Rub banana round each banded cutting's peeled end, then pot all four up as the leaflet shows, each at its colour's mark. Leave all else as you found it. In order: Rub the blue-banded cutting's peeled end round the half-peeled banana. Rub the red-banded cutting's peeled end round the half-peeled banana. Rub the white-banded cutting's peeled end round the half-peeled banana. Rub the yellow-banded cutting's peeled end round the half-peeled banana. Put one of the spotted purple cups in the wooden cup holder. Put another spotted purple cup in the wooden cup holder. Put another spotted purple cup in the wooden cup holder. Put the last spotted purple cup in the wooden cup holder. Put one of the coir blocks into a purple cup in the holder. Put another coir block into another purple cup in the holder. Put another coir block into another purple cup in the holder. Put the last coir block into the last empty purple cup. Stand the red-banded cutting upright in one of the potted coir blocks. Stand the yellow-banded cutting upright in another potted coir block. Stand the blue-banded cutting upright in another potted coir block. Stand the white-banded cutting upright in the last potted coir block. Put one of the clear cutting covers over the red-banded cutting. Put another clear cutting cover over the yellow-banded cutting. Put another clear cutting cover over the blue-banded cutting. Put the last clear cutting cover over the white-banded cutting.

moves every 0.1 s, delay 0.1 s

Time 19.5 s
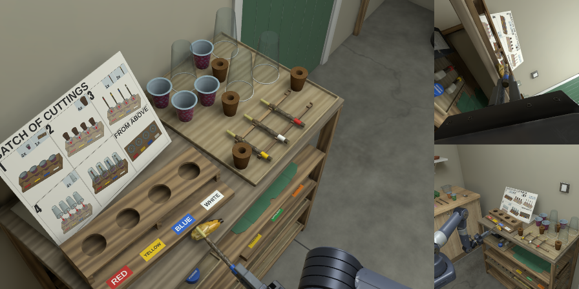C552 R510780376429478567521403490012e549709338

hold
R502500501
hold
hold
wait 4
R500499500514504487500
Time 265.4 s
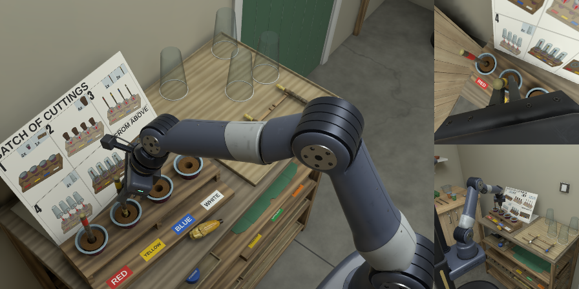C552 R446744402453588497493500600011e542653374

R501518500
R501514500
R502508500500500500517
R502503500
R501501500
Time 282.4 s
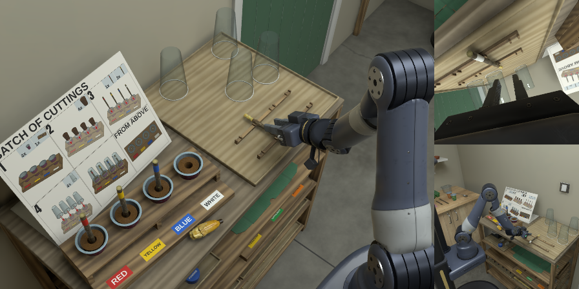C552 R539764475436550559429493430028e582658411

R506513507506494498500
hold
hold
hold
hold
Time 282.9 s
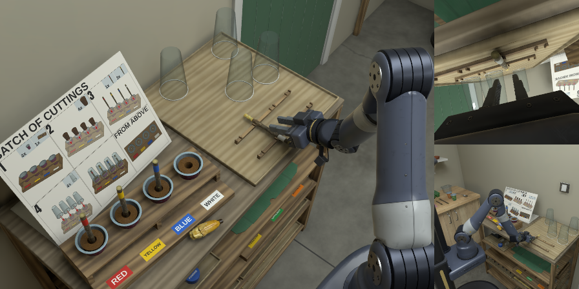C552 R542769478433547558435501424028e584662415

R499499500
R499499499
R499499499
hold
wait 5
R497510503
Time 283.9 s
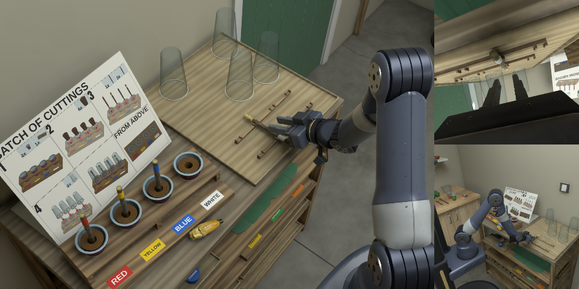C552 R541769478433547558435500424028e583662415

R493520506
R492522507
R493518506
R496513504
R497508503
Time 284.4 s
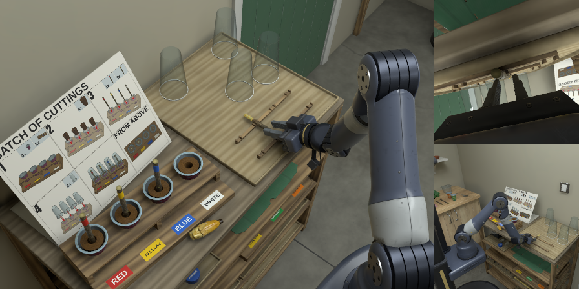C552 R538778481433547558435500424028e580670423

hold
hold
R501500499500500499472
hold
hold
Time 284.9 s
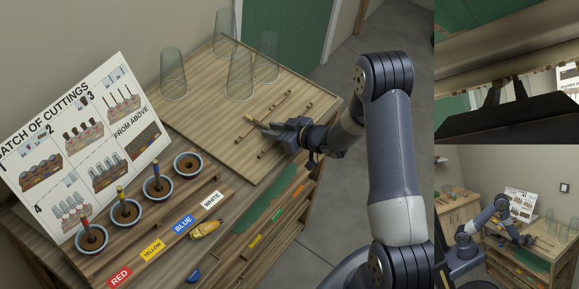C552 R537779481433547558435501424019e580671423

hold
hold
hold
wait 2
R501486509498506500500
R503474520494514500500
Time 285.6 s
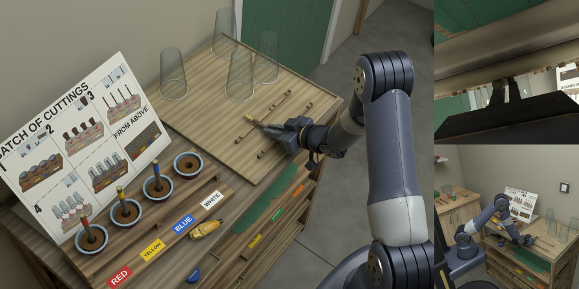C552 R537778483435548559433500426011e579669422

R505475534487527500500
R505483541480539503500
R498487530475543507500
R489487514473543511500
R480486497473539513500
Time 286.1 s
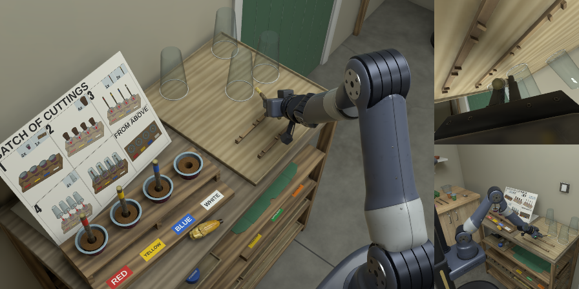C552 R536768498473569567404474488011e570660411

R473486483474532514500
R466485473474527514500
R461485466474523513500
R459483462476519512500
R459482460476516511500
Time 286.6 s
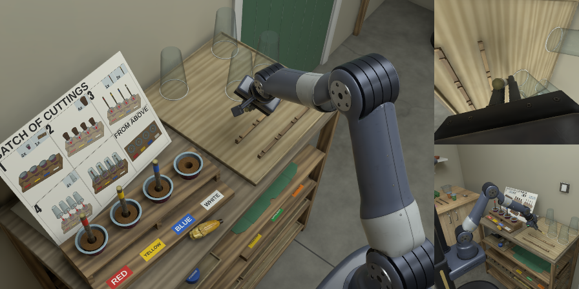C552 R517760484480590539423461550011e562656402

R461480459477512510500
R463478458479510509500
R464476457479508509500
R467475457479506507500
R469473457480505506500
